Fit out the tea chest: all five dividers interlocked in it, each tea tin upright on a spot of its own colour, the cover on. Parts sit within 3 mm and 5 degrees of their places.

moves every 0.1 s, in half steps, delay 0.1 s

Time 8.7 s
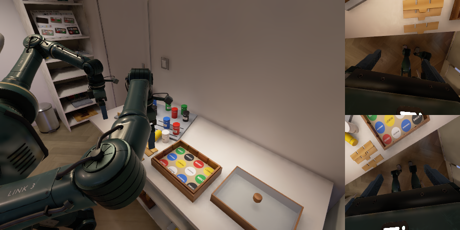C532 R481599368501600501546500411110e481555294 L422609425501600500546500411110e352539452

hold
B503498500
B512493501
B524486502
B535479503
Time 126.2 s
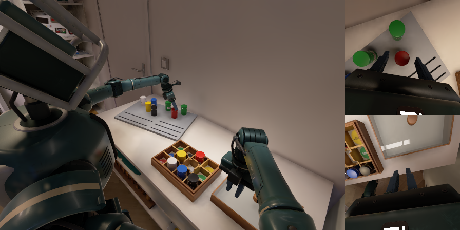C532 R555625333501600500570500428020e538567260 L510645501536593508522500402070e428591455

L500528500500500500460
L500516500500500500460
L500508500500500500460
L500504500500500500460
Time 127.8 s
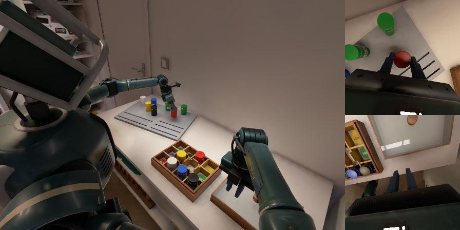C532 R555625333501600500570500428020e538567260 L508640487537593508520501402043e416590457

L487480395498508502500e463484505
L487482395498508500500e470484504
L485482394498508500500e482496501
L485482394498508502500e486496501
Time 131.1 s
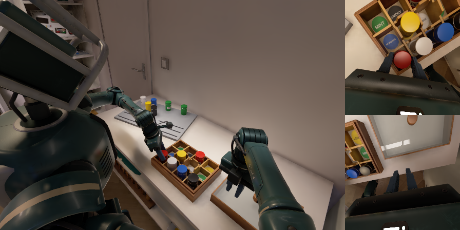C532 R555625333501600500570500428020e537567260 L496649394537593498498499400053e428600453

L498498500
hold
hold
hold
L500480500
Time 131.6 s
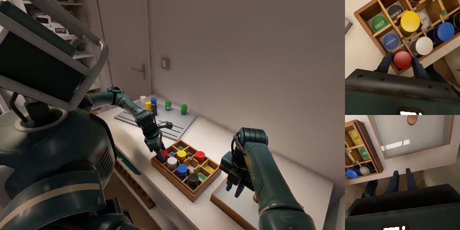C532 R555625333501600500570500428020e538567260 L496649394536593499498499400053e428600453

L502458504
L505450516
L509454535500498498517
L517466564500494498500
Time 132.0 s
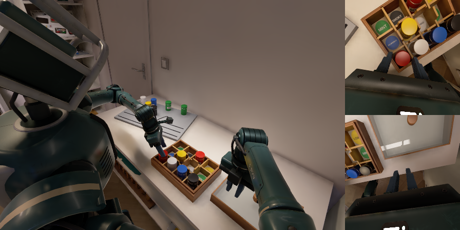C532 R555625333501600500570500428020e538567260 L496640397537593499499499400053e427595455

L523478586500490496500e453472516
L524488598501486492500
L526494602501482490500
L526496602501478490500
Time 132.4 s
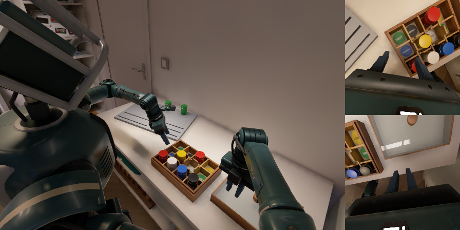C532 R555625333501600500570500428020e538567260 L502636416541591503507499400070e416591457

L526496600501476490500
L528496603503478490500
L528498603503478490500
L526498602505476488500
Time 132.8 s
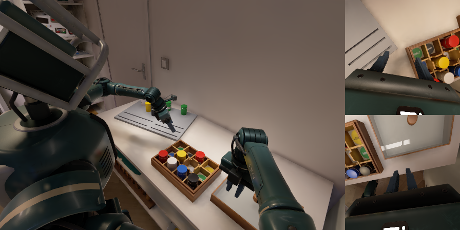C532 R555625333501600500570500428020e538567260 L508635442547588512526499403070e411590458

L526496602505478488500
L528496603505478490500
L528496603505478490500e510494501
L528496601505478490500
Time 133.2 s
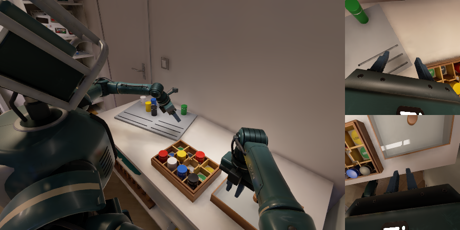C532 R555625333501600500570500428020e538567260 L514635465550583523542500409070e412590458

L528494603507476491500
L528496603507476491500
L528496603507478491500
L528498601507478491500
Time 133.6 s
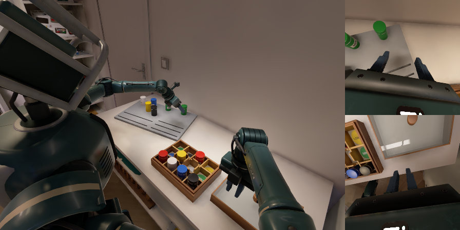C532 R555625333501600500570500428020e538567260 L519634485551579534556500417070e418591457

L528500601507480491500
L526508596506484495500
L525514586504488496500
L519522558
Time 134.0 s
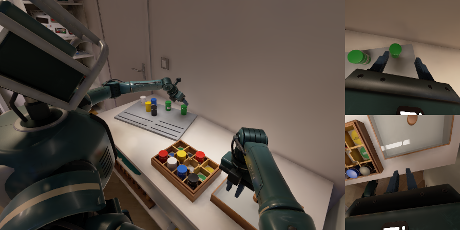C532 R555625333501600500570500428020e538567260 L525636509549575545567500426070e430592454

L511524531
L505516512
hold
hold
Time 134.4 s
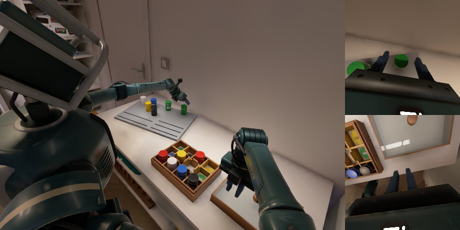C532 R555625333501600500570500428020e538567260 L527639513549575545567500426070e434594453

hold
L500520500
L500538498500500500460
L502538498500500500460
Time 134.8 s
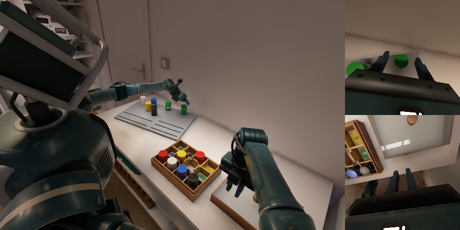C532 R555625333501600500570500428020e538567260 L527642513549575545567500426070e434595452

L502526500500500498460
L500514500500500500460
L498504500500500500460
L500500500500500500490
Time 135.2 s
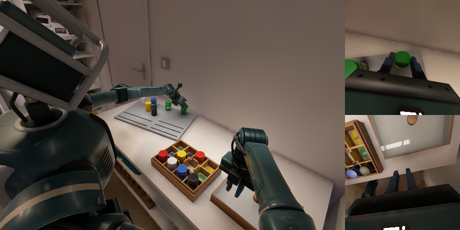C532 R555625333501600500570500428020e538567260 L527647513549574545567500426042e435597451

L500500500500500500490
L500500500500500500490
hold
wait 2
L501482492e492486505
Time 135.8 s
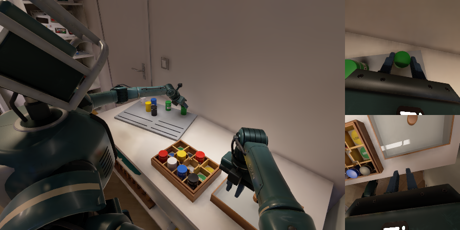C532 R555625333501600500570500428020e538567260 L527647513549574545567500426042e435597451

L502466478
L504460448
L507466418
L508472404
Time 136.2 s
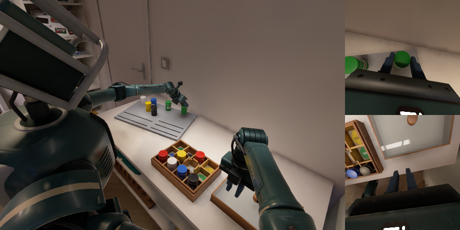C532 R555625333501600500570500428020e538567260 L528639502550574545567500426042e429594454

L508478398500498502500
L509484394
L511486395e504496500
L511488395e510494499
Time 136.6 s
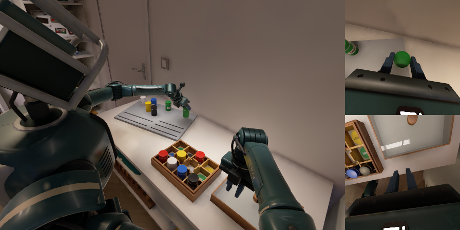C532 R555625333501600500570500428020e538567260 L529635482549574546568500427042e428594455

L511486397
L511488395
L509488396500498500500
L509488396
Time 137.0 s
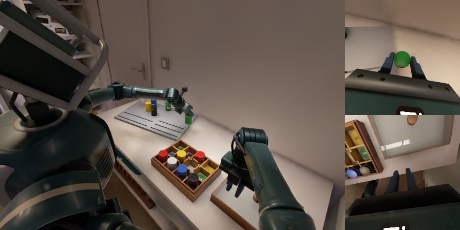C532 R555625333501600500570500428020e538567260 L532632459549574546568500427042e433594453

L511486397
L511486397e550500478
L511486397e554498474
L511488397e559504467
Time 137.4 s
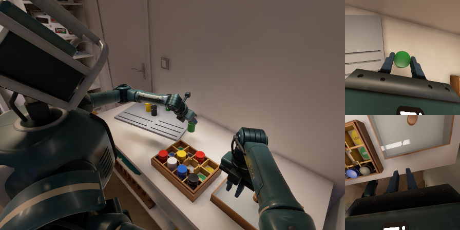C532 R555625333501600500570500428020e538567260 L534629433549574546569500427042e444595448

L511488397e561504461
L509486396498498500500e564500455
L509486396e564500449
L509488396e565500443
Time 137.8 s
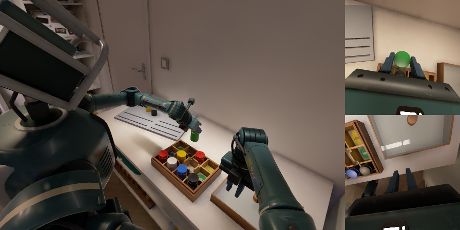C532 R555625333501600500570500428020e538567260 L536626410548575546570499428042e458596438

L511488397e563500437
L511490397e560500431
L511492397500500500500e556498426
L508498400e552486428
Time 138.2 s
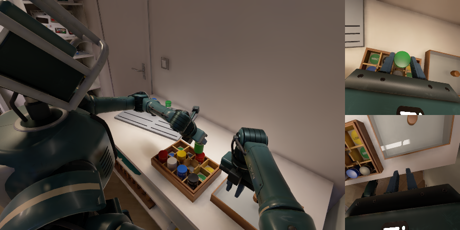C532 R555625333501600500570500428020e538567260 L538624389548575546570499428042e471596423

L507506412e543468441
L505516440e530468458
L502522470e514484479
L501516490e505500490
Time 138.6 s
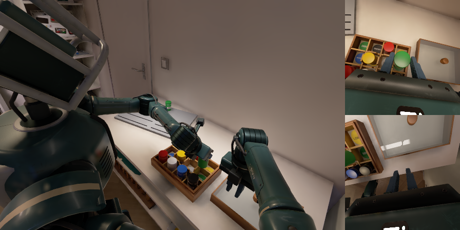C532 R555625333501600500570500428020e538567260 L539626373548575546570499428042e478590414

hold
hold
hold
L500516502
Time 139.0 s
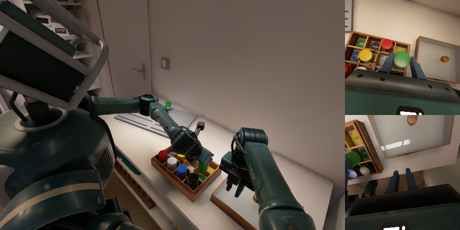C532 R555625333501600500570500428020e538567260 L539628372548575546570499428042e478591413

L502534502
L502550502
L500558500
L500560500
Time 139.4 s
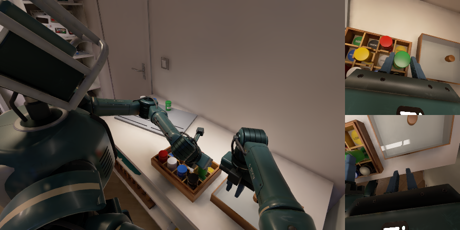C532 R555625333501600500570500428020e538567260 L539638372548575546570499428042e476596413

L500554500
L500540500e498512496
L498524500
L500508500
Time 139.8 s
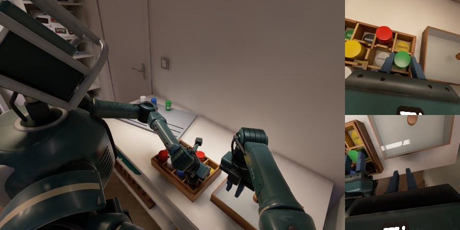C532 R555625333501600500570500428020e538567260 L539647372548575546569499428042e476600413

L500504500500500502511
hold
hold
hold
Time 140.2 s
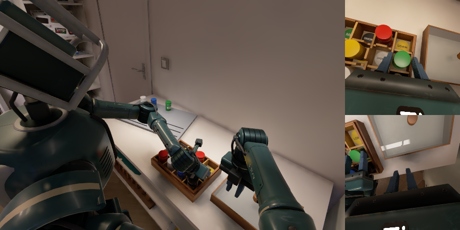C532 R555625333501600500570500428020e538567260 L539647372547575545569500428053e476600412

hold
hold
L500480500
L498462506
L486458527500498500500
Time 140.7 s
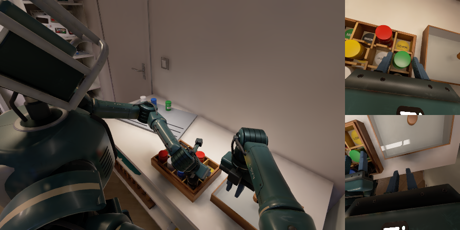C532 R555625333501600500570500428020e538567260 L539644373548575546569500428053e476598413

L474464550500498502517
L464472573496496504500
L457482589493494507500e452486576
L452490596491490509500e441486579
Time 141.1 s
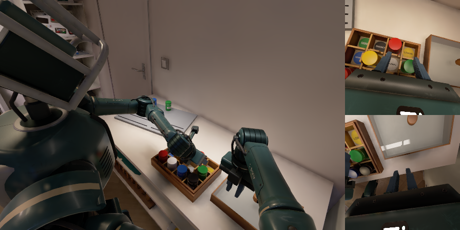C532 R555625333501600500570500428020e538567260 L533637385545577545571499430067e468595427

L452494596489488511500e434492575
L452498594487488511500e430494567
L452500594487488511500e427496560
L452500596487488511500e423492556
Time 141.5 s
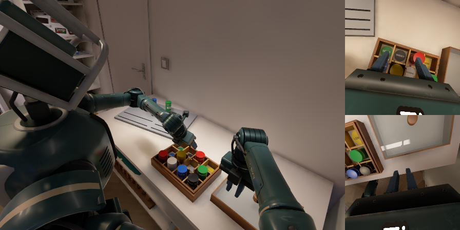C532 R555625333501600500570500428020e538567260 L521636409534585541577500437070e453594443

L452498594485488511500e422488550
L454496595485488511500
L454498595487488511500
L452500594487488511500
